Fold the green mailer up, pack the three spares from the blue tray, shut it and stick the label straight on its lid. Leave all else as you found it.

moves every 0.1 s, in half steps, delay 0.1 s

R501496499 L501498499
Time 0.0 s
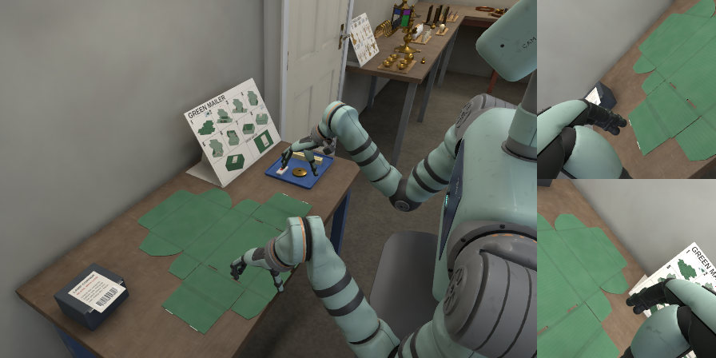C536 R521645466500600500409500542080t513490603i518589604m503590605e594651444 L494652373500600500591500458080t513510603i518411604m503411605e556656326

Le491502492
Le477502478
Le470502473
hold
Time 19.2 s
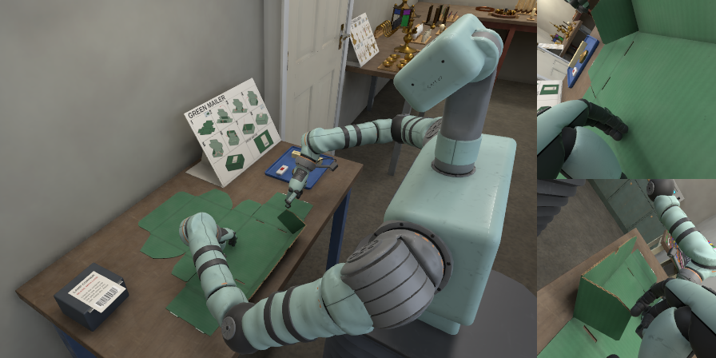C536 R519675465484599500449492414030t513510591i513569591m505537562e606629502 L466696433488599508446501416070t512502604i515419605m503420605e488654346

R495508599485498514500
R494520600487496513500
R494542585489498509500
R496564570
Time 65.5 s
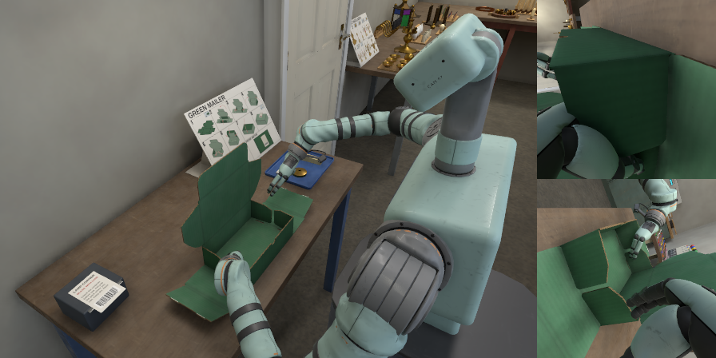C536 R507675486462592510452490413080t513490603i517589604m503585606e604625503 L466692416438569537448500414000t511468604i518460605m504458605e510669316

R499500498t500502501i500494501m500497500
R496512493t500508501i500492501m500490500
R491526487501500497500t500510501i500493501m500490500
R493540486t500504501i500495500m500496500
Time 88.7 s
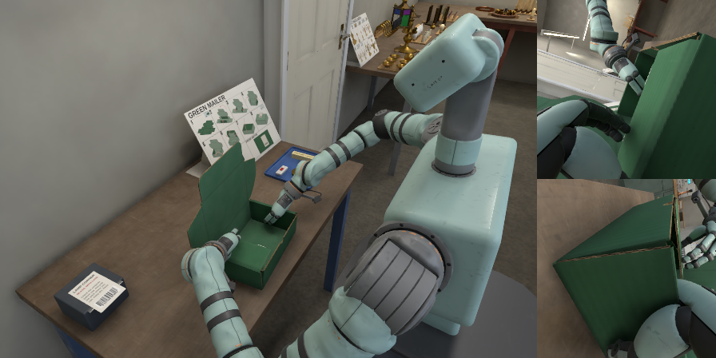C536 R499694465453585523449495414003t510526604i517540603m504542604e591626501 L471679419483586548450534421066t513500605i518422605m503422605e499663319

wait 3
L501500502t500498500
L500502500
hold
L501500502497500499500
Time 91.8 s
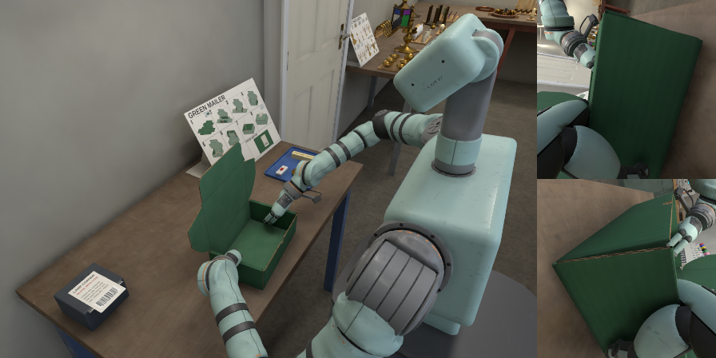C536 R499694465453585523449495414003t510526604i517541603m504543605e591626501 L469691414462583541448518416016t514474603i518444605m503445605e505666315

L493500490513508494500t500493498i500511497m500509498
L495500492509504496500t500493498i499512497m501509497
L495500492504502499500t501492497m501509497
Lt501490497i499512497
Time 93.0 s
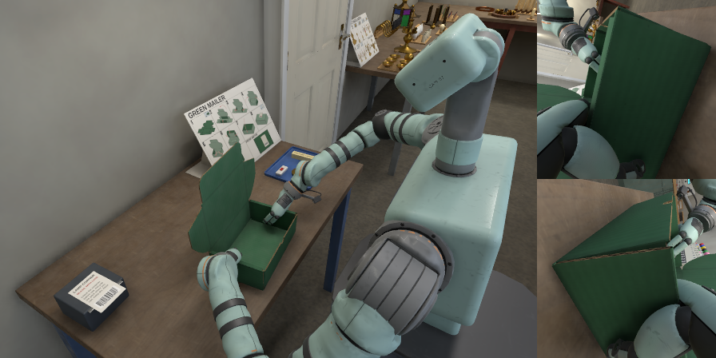C536 R499694465453585523449495414003t510526604i517541603m504543605e591626501 L469691414467588535452516414008t513470602i517449604m504449605e502665315

L498502497516510485500t504482492i500515494m500511496
L498500497515508490500t504481492i500514495m500510497
Lt504478490
Lt505476489
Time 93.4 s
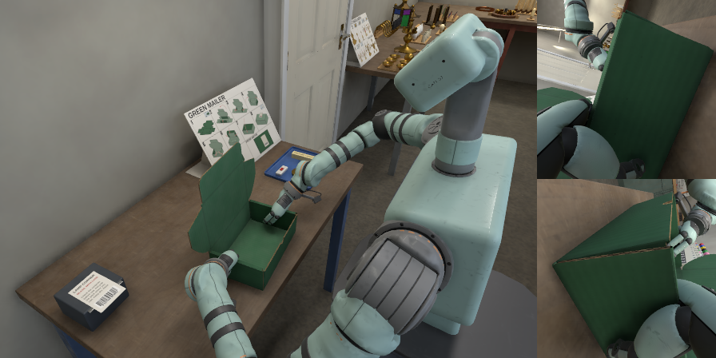C536 R499694465453585523449495414003t510527604i517541603m504543605e591627501 L469691414477587544450528418004t512470602i517453603m504454604e501664314

Lt505475487i499513494
hold
L499502496507504500500t505474487i499514494m500509496
L502502496499496517500t505473486i500515493m500509495e522512497
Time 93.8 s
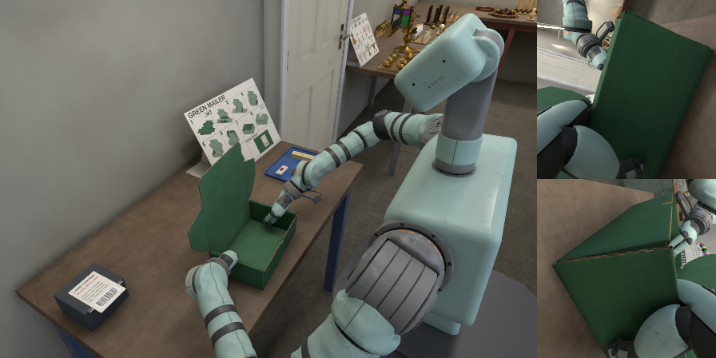C536 R499694465453585523449495414003t510527604i517541603m504543605e591627501 L469691414476587543450527417003t513470602i516453603m504454605e501664314

L506502498492490532500
L506506501486490526500i501518491m501512494
L504514502485490514500t504474485
L503520501491494508500t504473484i495519490m502513493
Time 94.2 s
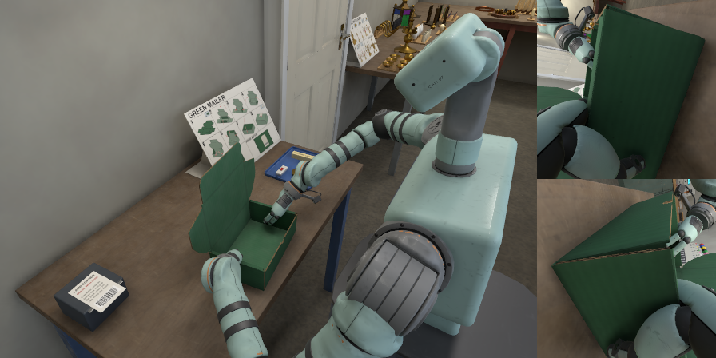C536 R499694465453585523449495414003t510526604i517541603m504543605e591626501 L469691413458585533454511412003t514468601i520452604m502452605e504666315

L500522500t504471483i498523488m502516492
L499522498499500503500t505469482i499524487m502517492
L497520499
L497520499
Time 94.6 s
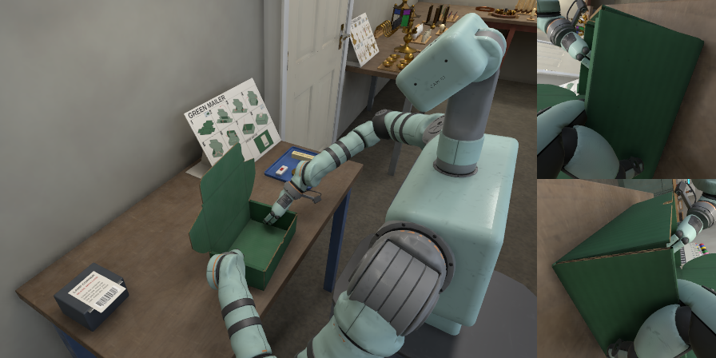C536 R499694465453585523449495414003t510527604i517541603m504543605e590626501 L470692414456585529456508411002t512469602i517453604m504453606e505666316

hold
Rt508536481i498483490m500487493 L497522499t506471484i499521489m502515492
Rt507530486i499487493m500489495 L499532498504502502500t505477490i499517493m502512494
Rt506524490i499490495m500491496 L499540496506504501500t504483494i499513495m502510495
Rt505521493i499493497m499492497 L499540496503504501500t504486495i500510496m501508496
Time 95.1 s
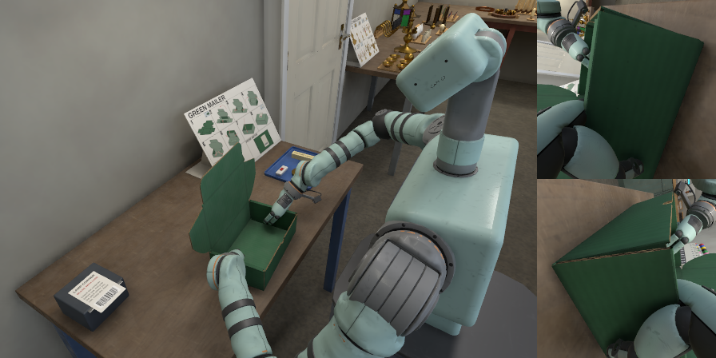C536 R499694465453585523449495414003t510526604i518541603m505543605e590626501 L470692414457585531455509411003t511470602i517454604m503454606e505666316

Rt504518494i500494497m498493496 Lt504487496i500508497m499507497
Rt504516495i500495498m499493497 Lt504489497i501506498
Rt504514496m500494497 Lt504490498i500505498m500505498
R499508503t503510497i500497499m500496498 L495530496t503493499i500503499m501504499
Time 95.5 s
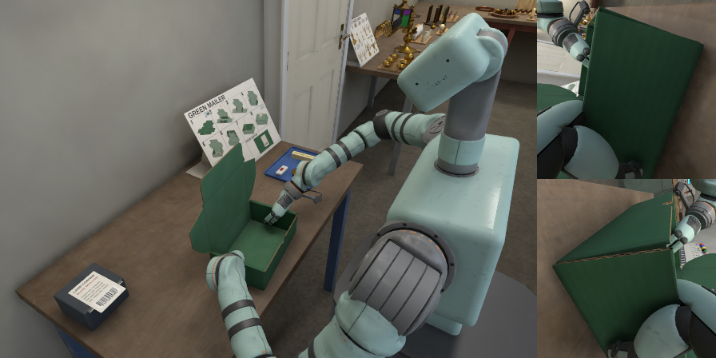C536 R500694465453585523449495414004t510526604i517542604m503544605e590626501 L471693414459586530456510411004t509472603i517455604m503455605e505666316

R501502502t501503499i500499499m500499499 L497512495t501498499i500501499m500501499
R500496500t500499500i500501500m500501500 L499498496t500500499i500499500m500499500
Rt500499500i500501500 L499496496t500501500i500499500e514504493
R502490499t500499500i500502500m500502500 L501492494t500502500i500499500m500498500
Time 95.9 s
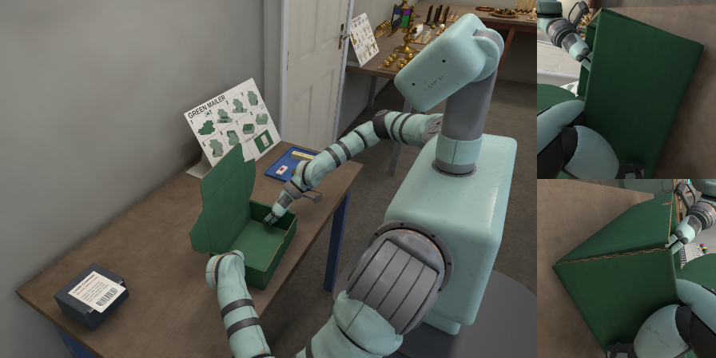C536 R499694465453586523449495414007t510524604i517543604m503545606e591626501 L471693414459586530455509411007t510473603i517453604m503453606e504666315

R508474497t500498500i500502500m500502500 L506476494t500502500i500498500m500498500
R511452498t501495500i500507500m500508499 L507456493t500506500i500493500m500492499
R512432497t502491500i500516501m500516499 L509438492t501509501i500486500m500487499
R515424497498502501500t502494500m501514499 L511428491t502507501
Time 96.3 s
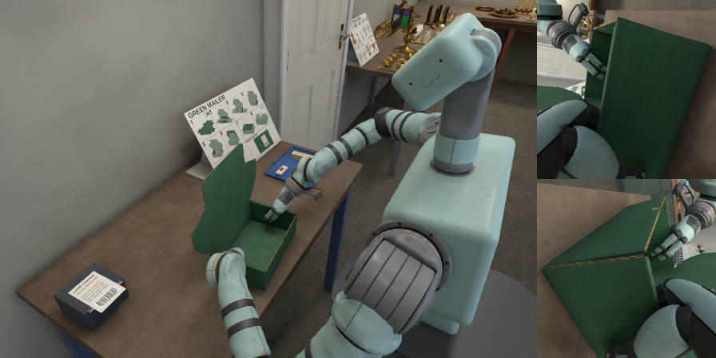C536 R500689465452585523449495414013t510522604i517547604m503549606e593624502 L471688413457585532454510412013t510476603i517450605m503450606e505666314

R516430502496510501500t502498500m500508500 L512428485502500499500i500493501e478484493
R516440506493520500500m500501500 L514434474502496496500t502501500m501498500
R517454511489532498500i501501500 L521444452502490492500
R517466515484544498500 L527458442501488487500t501500500
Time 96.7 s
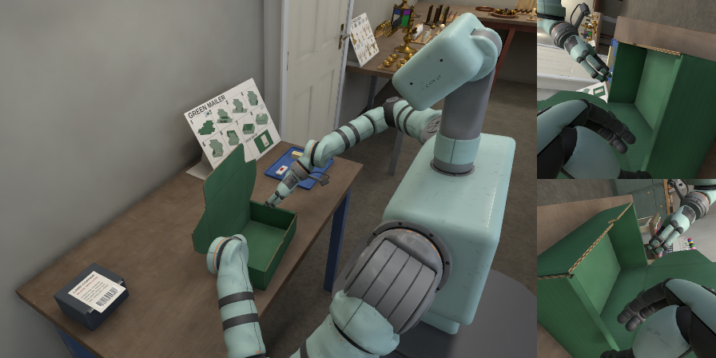C536 R503674465454585524443492418032t512517604i517561605m503562605e599617505 L473673409458585532455511411031t512482604i517438606m503439605e500662311

R517474518484550501500 L517478460502492492500
R515478519486546500500
R509488513490528499500
R502496506
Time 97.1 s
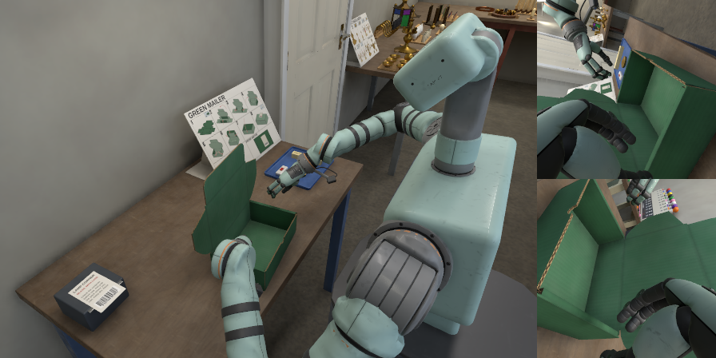C536 R507668469464589528419485444031t512517604i518561605m503561605e606622504 L477667401460587531461514409031t512482604i517439606m504439605e501660303

hold
hold
hold
hold
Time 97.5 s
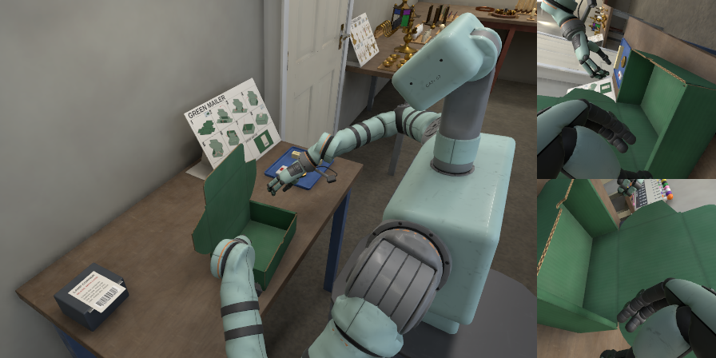C536 R507668470465589528416484447031t512517604i518561605m503561605e606623504 L477667401461587530461514409031t512482604i517439606m504439605e501660304

R504498495 L502498496
R503500493
L502496496
R502498499
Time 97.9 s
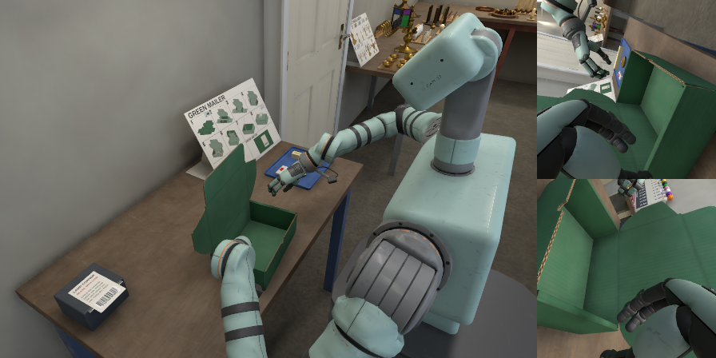C536 R508668470465589528417484447031t512517604i518561605m503561605e607623504 L477667401460587530461514409031t512482604i517439606m504439605e501660303

L502498499
hold
B503498500
B510493500
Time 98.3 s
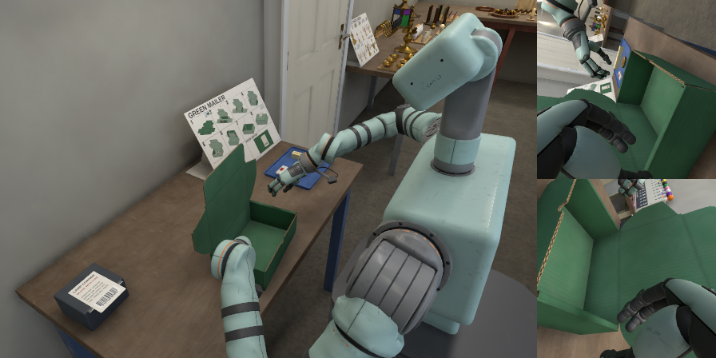C536 R508668470465589528417484447031t512517604i518561605m503561605e607623504 L477667401460587530461514409031t512482604i517439606m504439605e501660303

B516488500
B514488500
hold
hold
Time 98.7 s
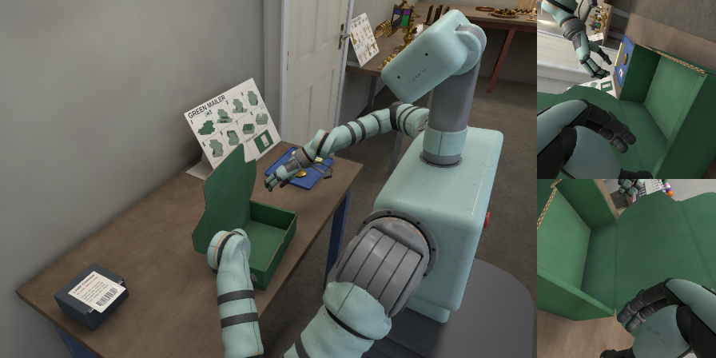C536 R505669478465590528417484447031t512517604i518561605m503561605e604623510 L474668409461587530461514409031t512482604i517439606m504439605e499660309

hold
hold
hold
hold
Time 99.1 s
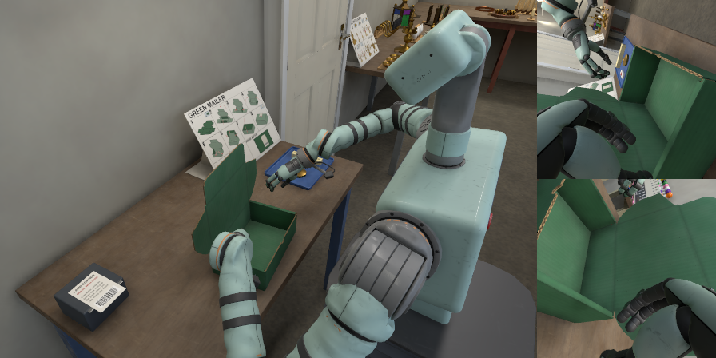C536 R506667475465589529417484447031t512517604i518561605m503561605e605623510 L475667406460586531461515409031t512482604i517439606m504439605e499660309

hold
hold
hold
hold
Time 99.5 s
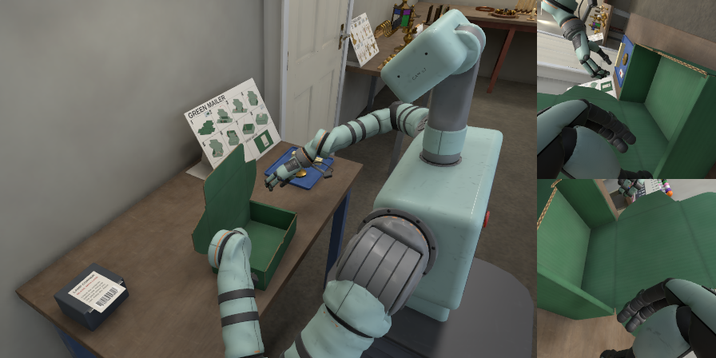C536 R505668477465589528417484447031t512517604i518561605m503561605e604623510 L475667408461587530461514409031t512482604i517439606m504439605e499660310

R509500521496516501500t500496500i500504500m500505500
R516504547490534499500t500490500i500510500m500510500
R524506566484550498500t500485500i500515500m500515500
R530508578480560499500t500482500i500517500m500517500
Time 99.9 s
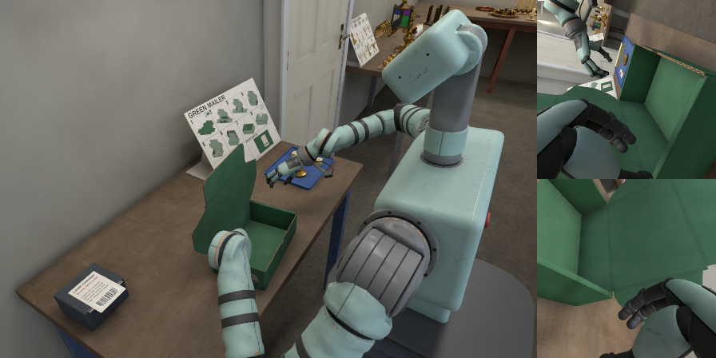C536 R508669483470591529409482463043t512512604i518568605m503568605e608624510 L475667407461587530461514409031t512482604i517439606m504439605e499660310

R532508585480564499500t500482499i500515500m500518500
R532508585480566499500
R533510586480566499500i500506499
R533510586480566499500
